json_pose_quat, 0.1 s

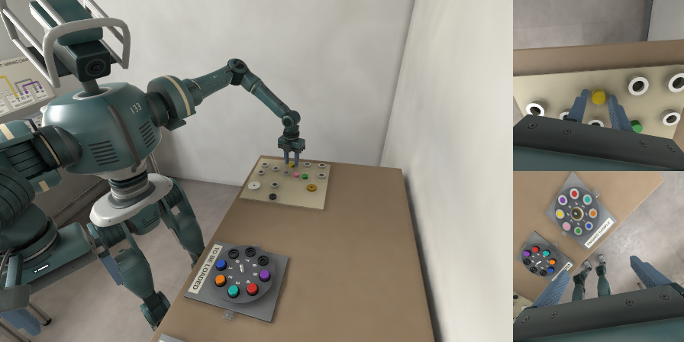R 476 -271 1165, 0 0 -100, -18 -98 0, 110. L 279 588 889, 0 0 -100, 99 11 0, 37. Base. Camera 866 -233 1542, -58 59 -56, 75 66 -9
{"right": {"position": [0.476, -0.271, 1.165], "rotation": [0.002, -0.996, 0.088, 0.000], "gripper": 0.110}, "left": {"position": [0.279, 0.588, 0.889], "rotation": [0.001, 0.665, 0.747, -0.002], "gripper": 0.037}, "base": [0.000, 0.000, 0.000]}

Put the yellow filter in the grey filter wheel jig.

{"right": {"position": [0.476, -0.272, 1.165]}, "left": {"position": [0.279, 0.589, 0.889], "gripper": 0.020}}
